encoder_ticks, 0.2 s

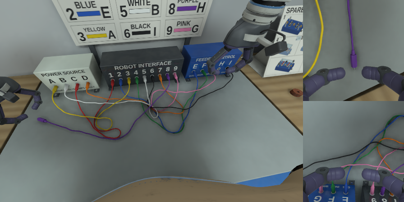R joints 153 34 -124 113 -76 44 69, 348 -280 175, 1 1 -100, 0 100 1, 23, tips 0 -20 130, 0 19 131. L joints 136 46 -130 107 -74 25 114, 386 364 65, 0 0 -100, -87 50 0, 22, tips 0 20 130, 0 -19 131. Torso joints 374. Base. Camera 108 -13 414, 59 -11 -80, -18 -98 0
3788,2440,636,3329,1188,2546,2835,23,0,-20,130,0,19,131,3601,2566,563,3261,1201,2333,3348,22,0,20,130,0,-19,131,374,0,0,2048

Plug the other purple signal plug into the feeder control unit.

3787,2436,632,3323,1184,2551,2829,23,0,-21,130,0,20,131,3576,2572,565,3266,1213,2306,3381,23,0,20,130,0,-19,131,374,0,0,2048
